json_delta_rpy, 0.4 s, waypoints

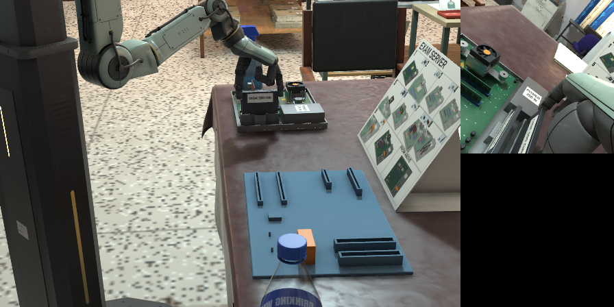R 518 -59 878, 2 -1 -100, 76 -65 2, 64, tips 20 0 149, 19 113 151, 8 54 76, -13 51 68. Base. Camera -669 -1157 1398, 64 66 -40, 71 -70 -2

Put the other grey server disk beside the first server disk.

{"arm": {"position": {"x": 0.0, "y": 0.0, "z": -17.2}, "grip": 0.43, "thumb": {"thumb_x": 0.8, "thumb_y": 26.7, "thumb_z": 0.0}, "index": {"index_x": 1.9, "index_y": -25.2, "index_z": 0.9}, "middle": {"middle_x": 0.0, "middle_y": -0.8, "middle_z": 0.5}, "ring": {"ring_x": 0.0, "ring_y": -0.8, "ring_z": 0.5}}}
